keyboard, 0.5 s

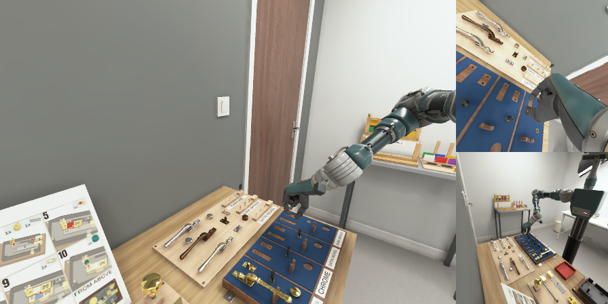R 220 398 591, -2 100 7, -74 -7 67, 6, tips 15 32 124, 16 62 126, 7 43 74, -10 40 66, -21 39 59. Base. Camera 484, 0 30 95, 100 -1 0

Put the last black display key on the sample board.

> a61 r1 w104 k2 x1
